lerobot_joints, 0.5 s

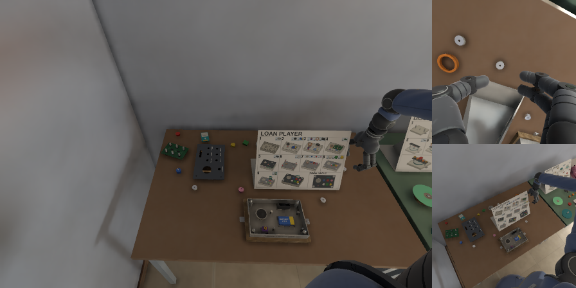R joints 80 77 -111 77 -60 5 -92, 599 -828 99, -1 1 -100, -100 -5 1, 56, tips 0 -40 164, 15 39 166, -15 39 166. Torso joints 908. Base. Camera 132 -30 923, 66 -15 -74, -23 -97 -1
{"j1.pos": 80.2, "j2.pos": 76.7, "j3.pos": -110.7, "j4.pos": 76.5, "j5.pos": -60.2, "j6.pos": 5.0, "j7.pos": -91.6, "grip.pos": 37, "thumb_x.pos": 0.0, "thumb_y.pos": -39.8, "thumb_z.pos": 164.1, "index_x.pos": 15.2, "index_y.pos": 38.7, "index_z.pos": 165.7, "middle_x.pos": -15.2, "middle_y.pos": 38.7, "middle_z.pos": 165.8, "t1.pos": 908.0, "forward.pos": 0.0, "left.pos": 0.0, "turn_left.pos": 0.0}

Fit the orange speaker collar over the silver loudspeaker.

{"j1.pos": 77.6, "j2.pos": 62.8, "j3.pos": -110.7, "j4.pos": 57.5, "j5.pos": -59.5, "j6.pos": 11.4, "j7.pos": -94.3, "grip.pos": 37, "thumb_x.pos": 0.0, "thumb_y.pos": -40.6, "thumb_z.pos": 164.5, "index_x.pos": 15.2, "index_y.pos": 39.3, "index_z.pos": 165.9, "middle_x.pos": -15.2, "middle_y.pos": 39.4, "middle_z.pos": 166.0, "t1.pos": 908.6, "forward.pos": 0.0, "left.pos": 0.0, "turn_left.pos": 0.0}
